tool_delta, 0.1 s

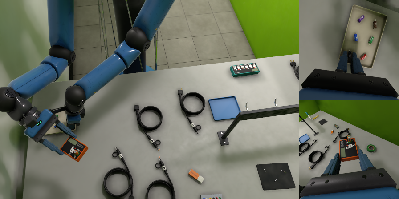R -266 762 258, 70 59 -41, -51 1 -86, 54. L -335 971 417, -33 94 -9, -25 0 97, 16. Base. Camera 991, 1 87 49, 100 -1 0

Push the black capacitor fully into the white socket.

R500500500500500500490 L500500500500500500484 B500500500
